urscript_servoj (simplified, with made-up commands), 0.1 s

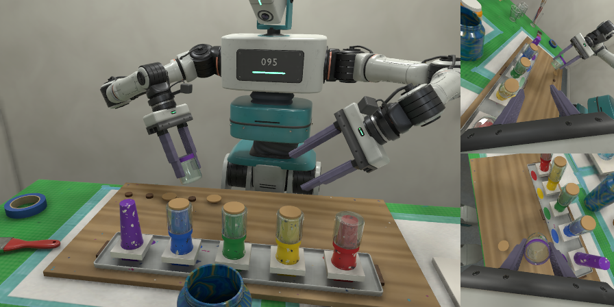R joints 56 55 -49 119 -95 85 -16, 436 -165 180, 16 39 -90, 95 -32 3, 56. L joints 93 46 -94 74 -37 74 -25, 520 132 248, -13 -77 -63, -65 -41 64, 69. Torso joints 347. Base. Camera 1232 147 562, -90 -22 -37, -24 97 0
right: servoj([0.9853, 0.9684, -0.8542, 2.0732, -1.6620, 1.4776, -0.2864])
right: rq_move(143)
left: servoj([1.6167, 0.8101, -1.6489, 1.2967, -0.6544, 1.2986, -0.4337])
left: rq_move(118)
set_torso([0.347])
set_base([0.000, 0.000, 0.0000])

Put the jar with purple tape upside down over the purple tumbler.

right: servoj([0.9509, 0.9410, -0.7996, 2.1621, -1.6565, 1.3492, -0.1767])
right: rq_move(155)
left: servoj([1.5200, 0.9221, -1.6136, 1.3606, -0.4739, 1.2438, -0.3859])
left: rq_move(105)
set_base([0.000, 0.000, -0.0001])
